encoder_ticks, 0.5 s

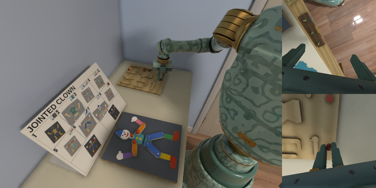R joints -49 26 54 127 93 -116 -34, 115 -515 70, 0 -1 -100, -81 59 0, 13. L joints 106 32 -111 115 -114 86 -124, 412 119 178, 0 0 -100, 0 100 0, 110. Torso joints 337. Base. Camera 596 7 603, -39 -61 -69, -85 53 1
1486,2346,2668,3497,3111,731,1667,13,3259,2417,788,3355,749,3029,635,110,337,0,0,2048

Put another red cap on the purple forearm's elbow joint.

1629,2555,2412,3546,3105,704,2011,0,3260,2417,788,3356,749,3029,635,110,336,0,0,2048
